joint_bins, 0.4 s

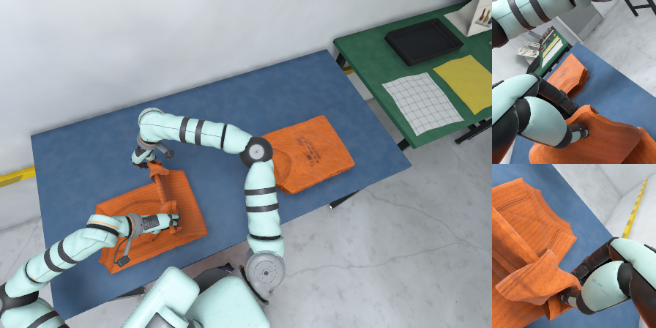R joints 121 59 -91 81 151 -81 -13, 573 -113 1017, -4 -17 -98, 19 97 -18, 3, tips 10 33 104, 14 47 104, 3 50 105. L joints 94 42 -48 119 121 -72 16, 357 -73 1019, -4 -21 -98, 18 96 -22, 4, tips 11 -33 104, 17 -49 105, 3 -50 105. Torso joints 154. Base. Camera 137 -135 1821, 30 -28 -91, -57 -82 6

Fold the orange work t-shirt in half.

129 123 128 126 126 129 130 0 128 128 128 128 128 128 128 128 128 123 132 130 131 129 129 125 0 128 128 128 128 128 128 128 128 128 128 128 128 128
